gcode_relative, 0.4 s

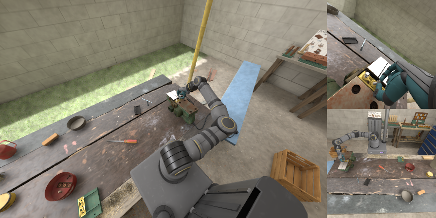R 389 -362 946, -6 22 -97, 100 -1 -6, 2, tips 15 28 90, 15 47 92, 6 37 56. Base. Head -38 52. Camera -2 110 1560, 49 -39 -78, -62 -78 0

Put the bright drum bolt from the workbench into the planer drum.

G91 G1 X-0.2 Y4.9 Z1.3 A-15.3 B0.4 C1.8 S0.0
